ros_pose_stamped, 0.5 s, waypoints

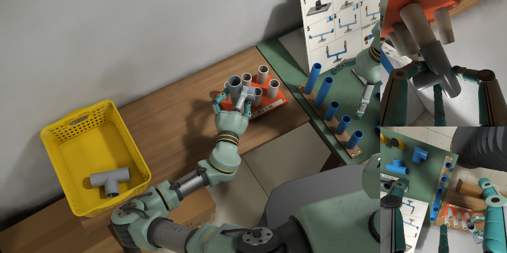R 402 -200 240, 0 0 -100, 0 100 0, 142, tips 0 -82 147, 71 41 147, -71 41 147. L 549 82 130, 89 -45 -4, 43 87 -24, 46, tips 0 27 144, 36 -19 147, -12 -23 143. Base. Camera -80 363 1223, 45 -10 -89, -27 -96 -3
right_pose: {position: {x: 0.4016, y: -0.2002, z: 0.2401}, orientation: {x: -0.001, y: -1.000, z: -0.001, w: 0.002}}
right_gripper: {position: 0.1421}
right_thumb: {thumb_x: 0.0000, thumb_y: -0.0818, thumb_z: 0.1467}
right_index: {index_x: 0.0707, index_y: 0.0408, index_z: 0.1467}
right_middle: {middle_x: -0.0707, middle_y: 0.0408, middle_z: 0.1467}
left_pose: {position: {x: 0.5488, y: 0.0821, z: 0.1296}, orientation: {x: 0.084, y: 0.718, z: -0.240, w: 0.648}}
left_gripper: {position: 0.0463}
left_thumb: {thumb_x: 0.0000, thumb_y: 0.0270, thumb_z: 0.1440}
left_index: {index_x: 0.0364, index_y: -0.0188, index_z: 0.1471}
left_middle: {middle_x: -0.0121, middle_y: -0.0226, middle_z: 0.1429}
base: {forward: 0.0000, left: 0.0000, turn_left: 0.000}

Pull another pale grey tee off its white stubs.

right_pose: {position: {x: 0.4021, y: -0.1986, z: 0.2401}, orientation: {x: -0.001, y: -1.000, z: 0.000, w: 0.002}}
left_pose: {position: {x: 0.5450, y: 0.0727, z: 0.1624}, orientation: {x: 0.129, y: 0.701, z: -0.185, w: 0.677}}
left_gripper: {position: 0.0299}
left_thumb: {thumb_x: 0.0000, thumb_y: 0.0052, thumb_z: 0.1331}
left_index: {index_x: -0.0037, index_y: 0.0041, index_z: 0.1271}
left_middle: {middle_x: 0.0088, middle_y: 0.0002, middle_z: 0.1263}
base: {forward: 0.0000, left: 0.0004, turn_left: 0.001}
